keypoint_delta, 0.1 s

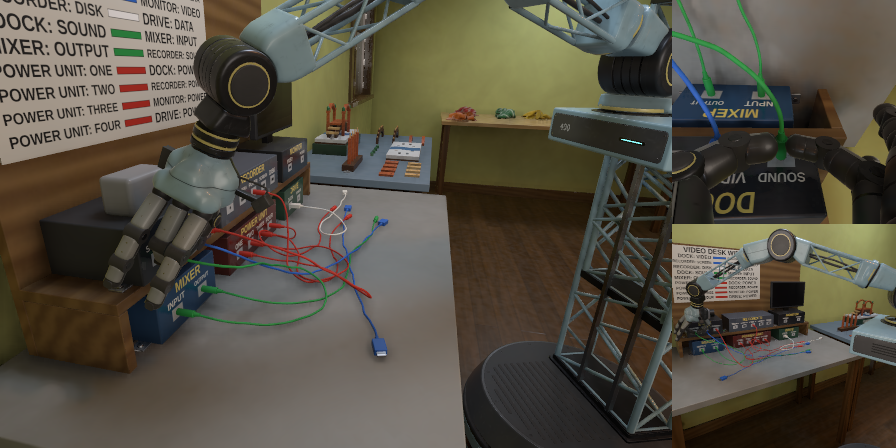R -228 271 561, -37 93 3, -21 -6 -98, 6, tips 0 -18 158, 30 95 177, 0 12 162, -30 95 177. Camera 421, 1 35 94, 100 -2 0

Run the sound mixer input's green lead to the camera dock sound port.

R500500500503501511498500487t500494500i500515492m500508499r500515492
